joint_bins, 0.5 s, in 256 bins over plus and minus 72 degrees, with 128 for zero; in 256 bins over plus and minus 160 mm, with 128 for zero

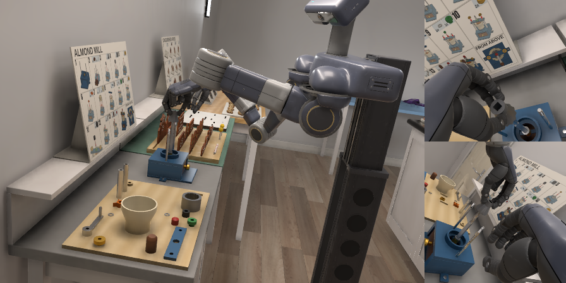R joints 58 48 -28 84 98 -102 -58, 471 -283 216, 22 48 -85, 31 79 53, 20, tips 15 30 124, 21 64 125, 4 64 125, -12 65 122, -28 67 109. L joints -8 103 -93 79 60 -90 103, 514 -122 231, 13 -11 -99, -97 -24 -10, 16, tips 14 -31 124, 24 -62 125, 6 -61 125, -10 -43 56, -22 -42 51. Torso joints 589. Base. Camera 272 1210 549, 7 -95 -29, -99 -11 13

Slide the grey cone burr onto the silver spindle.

128 128 128 128 128 128 128 52 128 128 128 128 128 128 128 128 128 128 128 128 128 128 128 127 128 125 128 129 128 128 3 128 128 128 128 128 128 128 128 128 128 128 128 128 128 128 127 128 128 128
